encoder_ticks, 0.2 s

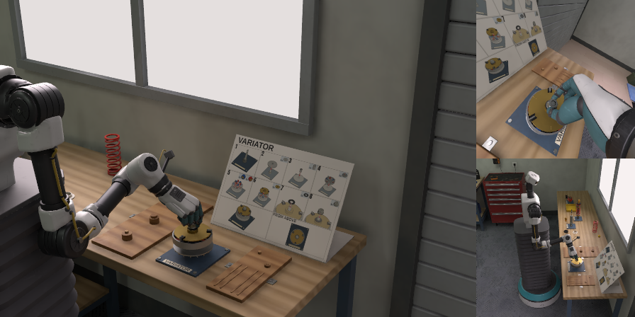R joints -7 7 110 -30 -88 94, 371 -371 116, 30 0 -95, 1 -100 0, 8, tips 17 31 124, 18 62 126, 6 45 63, -10 43 56, -22 42 50. Torso joints 439. Base. Camera -1043 -1230 1028, 82 41 -40, 45 -89 0
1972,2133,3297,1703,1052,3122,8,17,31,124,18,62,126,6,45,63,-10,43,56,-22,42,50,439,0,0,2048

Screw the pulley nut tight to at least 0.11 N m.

1970,2138,3300,1710,1053,3120,0,16,31,124,18,63,126,7,45,63,-10,43,56,-21,41,51,439,0,0,2048
